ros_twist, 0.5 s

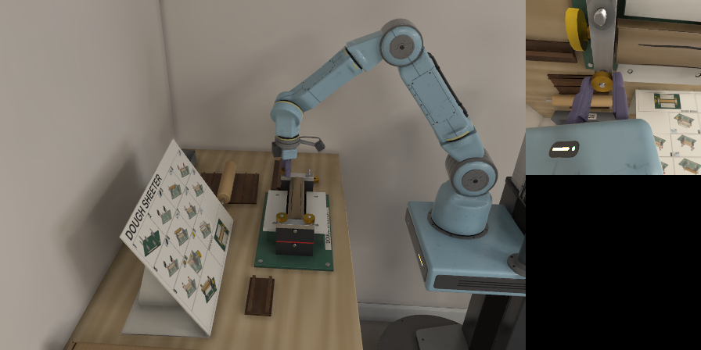R 558 -32 125, 0 0 -100, -28 96 0, 29. Base. Camera 521 1126 783, 8 -86 -50, -100 -9 -1

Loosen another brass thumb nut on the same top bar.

twist: {linear: {x: -0.017, y: -0.021, z: -0.002}, angular: {x: 0.02, y: 0.03, z: 2.09}}
gripper: {position: 0.019}
cmd_vel: {linear: {x: 0.000, y: 0.000}, angular: {z: 0.000}}
